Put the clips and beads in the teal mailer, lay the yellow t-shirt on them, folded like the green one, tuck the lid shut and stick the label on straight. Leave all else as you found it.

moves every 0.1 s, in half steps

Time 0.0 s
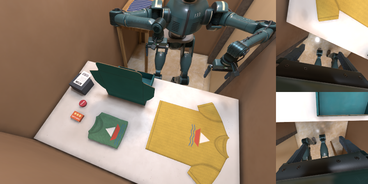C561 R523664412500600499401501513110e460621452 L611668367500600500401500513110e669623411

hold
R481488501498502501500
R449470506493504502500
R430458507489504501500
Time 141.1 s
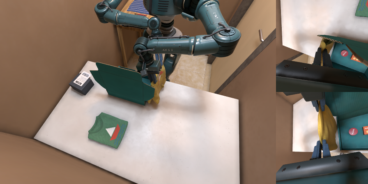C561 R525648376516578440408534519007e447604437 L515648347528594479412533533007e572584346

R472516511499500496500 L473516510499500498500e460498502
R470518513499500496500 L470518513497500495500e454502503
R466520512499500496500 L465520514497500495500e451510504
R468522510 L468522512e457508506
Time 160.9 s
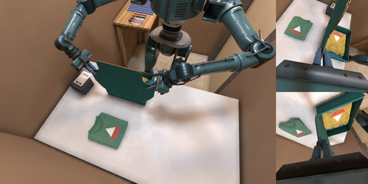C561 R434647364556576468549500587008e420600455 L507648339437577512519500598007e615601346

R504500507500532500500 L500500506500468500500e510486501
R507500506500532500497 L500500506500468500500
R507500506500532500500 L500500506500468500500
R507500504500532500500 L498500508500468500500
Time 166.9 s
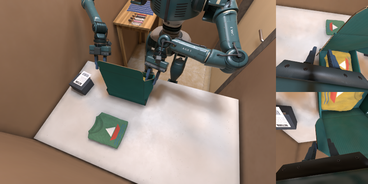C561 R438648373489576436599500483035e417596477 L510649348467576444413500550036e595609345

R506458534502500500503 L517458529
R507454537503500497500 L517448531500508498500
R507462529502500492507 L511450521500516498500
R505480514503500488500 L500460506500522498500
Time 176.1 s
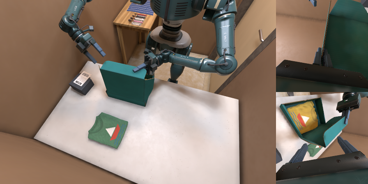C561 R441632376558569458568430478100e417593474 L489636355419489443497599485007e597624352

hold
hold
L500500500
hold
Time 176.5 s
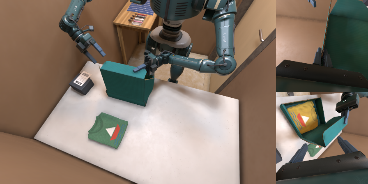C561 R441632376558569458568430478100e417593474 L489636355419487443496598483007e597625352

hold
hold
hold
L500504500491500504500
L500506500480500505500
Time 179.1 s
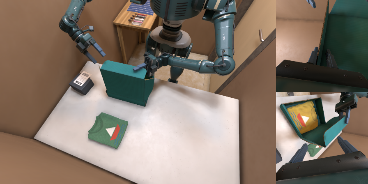C561 R441632376558569458568430478100e417593474 L489636355419481444494597476027e597626353

L502492500529500491500
L504492501532500490507
L506490501532500490500
L506490501529500491508e503476488
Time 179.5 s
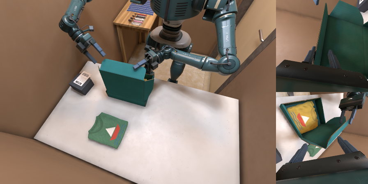C561 R441632376558569458568430478100e417593474 L490634355419503442502600503046e599623351

L508490502530500489500e503472486
L511490507532500490506e507474487
L525486517527500490500
L538480522520500493505
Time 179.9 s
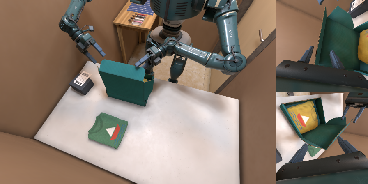C561 R441632376558569458568430478100e417593474 L493631357419520444509597522056e601618349

L541480525516500494500
L537482524514500493500
L523488514509500496500
hold
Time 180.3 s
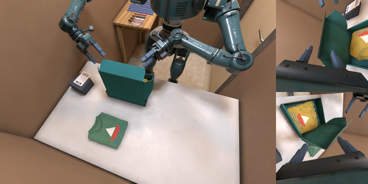C561 R441632376558569458568430478100e417593474 L501628362420529447513594532061e605615348

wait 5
L498500500
hold
hold
hold
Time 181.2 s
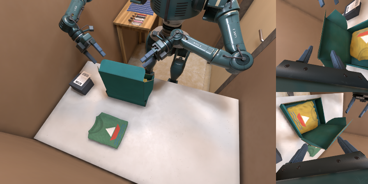C561 R441632376558569458568430478100e417593474 L500628362420529447513594532061e605615348

L505500497514494503500
R500500498 L510498492526488505500
R499500496500498500500 L513498491530484506500
L511498488530484506503e500496498
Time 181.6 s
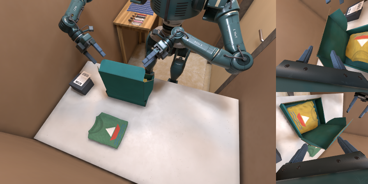C561 R441632375559569458568430478100e417593474 L502627360424536446506587549061e605616348

R499500498502498499500 L511498490532486504500
R500500498 L511496490532486504500
R501500496 L511498490530484506500
L513498491530484506500
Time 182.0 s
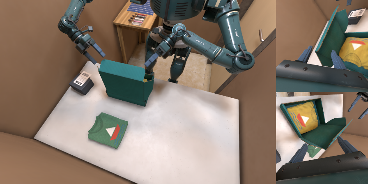C561 R441632375559569459567429478100e417594472 L505627358428545447496573568064e606615348

R499500498500498500500 L513498491530486504500
R499500498 L511498490530486504500
R499500498502498500500 L511498490530484506500
R500502498 L510498492530484506500
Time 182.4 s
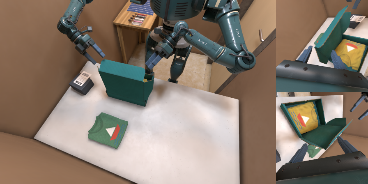C561 R441632374560570461568430479100e417594471 L507626356432555451485556582064e607615349

R500502498 L510498492530486504500
R500500498500498500500 L510496492530486504503
R499500496 L512496493530486506500
L510498492530486506500
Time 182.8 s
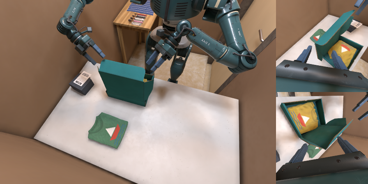C561 R441632374560570461568430479100e417594470 L509626355435562456476538589067e609615349

L508500494530486506500e510496501
R500500498502498499500 L505502495528486505504
R499500498 L503502495528486505500
R499500498 L501506496530486504503
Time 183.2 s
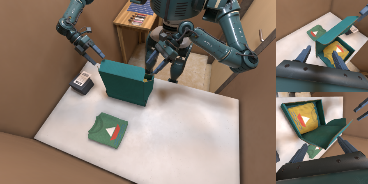C561 R441632373561570463568430479100e417594469 L511626353437569465463513592073e611615349

R499500498 L499508496530486504500
R500500498 L499508496530486506503
R500500498500498500500 L499508496530486506500
R500500498 L499508496530484504504
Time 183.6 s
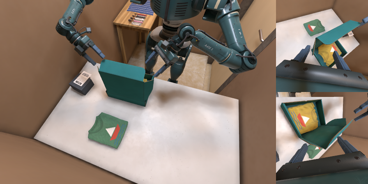C561 R441632373561570463568430480100e417594468 L511628352438574474453491588080e611617350

R499500498 L499506498530484506500
R499500498 L499506498530486506503
R500500498502498500500 L499506496530486506500
R500500498 L499506496530486506503
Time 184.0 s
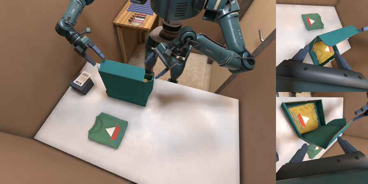C561 R441632372562570464568430480100e418594467 L510629352437576484445470578086e612619351

R499502498 L499506496532486504500
R499500498500500498500 L499504496530486504504
R500500498500498498500 L497506495530484506500
R500500498 L497506495530484506503
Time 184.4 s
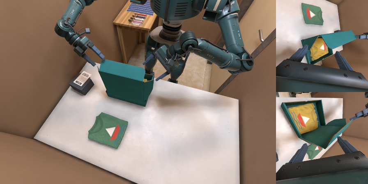C561 R441632372562570465568429480100e418594466 L510631351435576495438451561093e612622352

R500500498 L499506496530486506500
R500500498 L499504496530486506503
R499500498502498500500 L499504496530486504500
R499500498 L497504495530486504503
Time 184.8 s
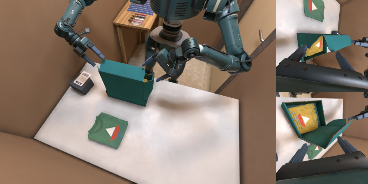C561 R441632371563570466568430480100e418594465 L510632350433574505435437542099e613624354

R499502498 L497506495530486506500
R500502498 L499504496528486505500
R500500498 L500502498518490503500
hold
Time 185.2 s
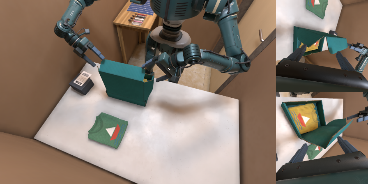C561 R441632371563570466568430480100e418594464 L509632349430570511434429525100e614627356

hold
hold
R502506492502500500497 L491508496499502498497
R502510484501500502494 L485516488499502498494
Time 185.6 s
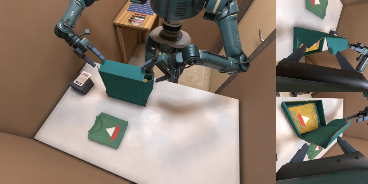C561 R441633370562571467568430480094e418594463 L508633348430571511433430526095e613627355

R501514480501500504500 L481518485497500497500
R503514480501500504489 L481516487497500495489
R511514488 L482516499
R517516498500500500485 L483516510500500500485
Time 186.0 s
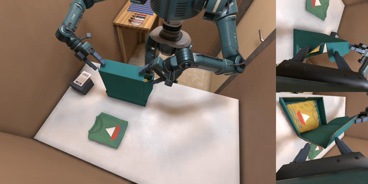C561 R442636367561572467570432479083e419595459 L505637346432573511432432527083e608627355

R517514504 L488516514
R515510504500500500489 L491512512500500500489
R510510502 L492510508
R508508500500500500493 L493508504500500500490
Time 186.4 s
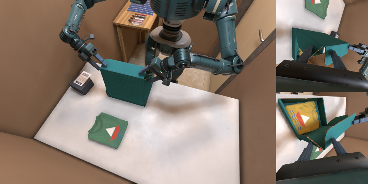C561 R445638367561572467570432479063e419596460 L503639349432572511432432527064e607629356

R506506500 L495508503500500500493
R507506498500500500491 L495508503500500500490
R509506496 L491510504500500500490
R509510496500500498490 L487508503500500500484
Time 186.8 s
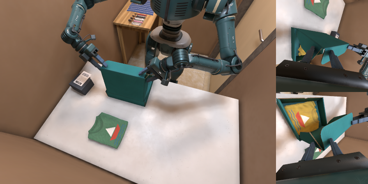C561 R446639367561572467570432479045e419596460 L501640350431572511432431527045e606630356

R510508494500500498493 L489508501
R507512496 L492512500
R508512494 L489514501
hold
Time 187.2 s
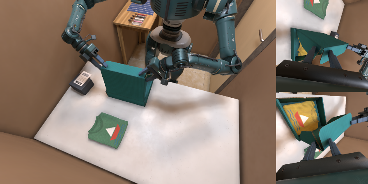C561 R447639367561572466570432479042e419596460 L501640350431572510432431527043e606630356

L491514502
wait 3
R512514509495488503500 L496514515494512499500e500496498
R517516523490478506500 L501516529488520499500
R517518529487476509500 L502518533484522500500
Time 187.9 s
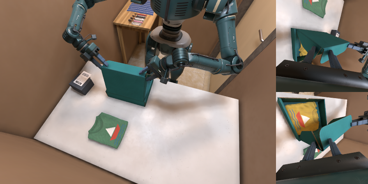C561 R447639369561572467572432485043e418597462 L501640351432572511434433532044e607629356

R518518527485480511493 L502518533482520499492
R518518527484482513495 L502520533480520497500
R518518527486480515494 L504520534478520496500
R518518527486480515500 L504520532479518495500
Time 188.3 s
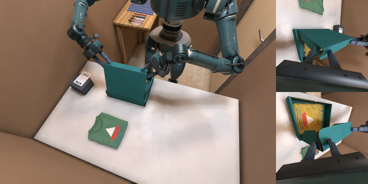C561 R449642375558575467580439501040e418597469 L504643358434575509438440550040e609629356

R520518528485482517500 L504520532479518495500
R520518528487482519500 L502520532477518492500
R520518526487484517508 L502520532479514493509
R519518523488486514500 L501520529483512496500
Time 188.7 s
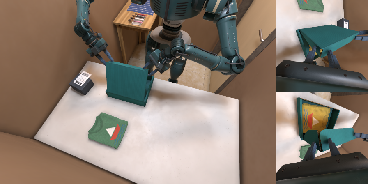C561 R451646382550580466587453516040e417596476 L506647364440580503441453566039e608629356

R519520523491490510500 L503522530488510499500
R519520523492492506500 L501522527490508499507
R518520519493492504500 L502522525492506498500
R516512510 L498514516496504499500
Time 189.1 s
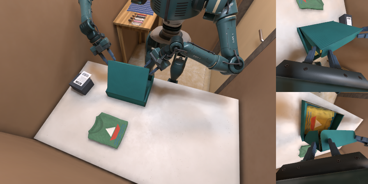C561 R453650388544582463590463524041e418596482 L508651370442582497444463574040e609630357

hold
R511502499 L493504504500502502500
hold
hold
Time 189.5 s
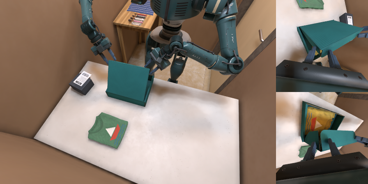C561 R453651388544582463590463524041e418596482 L508652371443582497444464575040e608631357

R511500497 L493502502
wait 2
R515510506496494501500 L497512512496504501500
R516518517492494506500 L499520520492506500500
R518522519492494506500 L500524525490506498500
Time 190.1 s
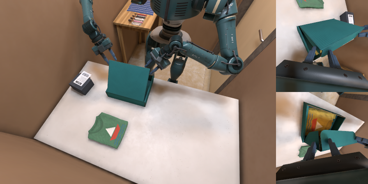C561 R453652390542582462590465526041e418596485 L509653372443582495445466576040e609632358

R518522519492492506506 L500526523490506498500
R518524517492492506500 L500526523490506499500
R518524517492494506500 L500528523490504499500
R516524517492494506500 L500528523490504498500
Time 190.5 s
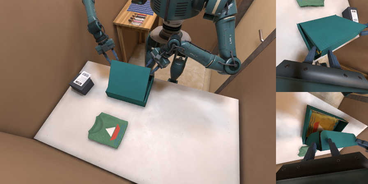C561 R455657394538583459592473530040e419596489 L510658376445583490446474580040e608634359

R516526517492494508500 L500528523490506498500
R515526514492494508500 L499528520490506498500
R515526514492494506500 L499528520490504499500
R515526512492496506500 L499528518490504499500
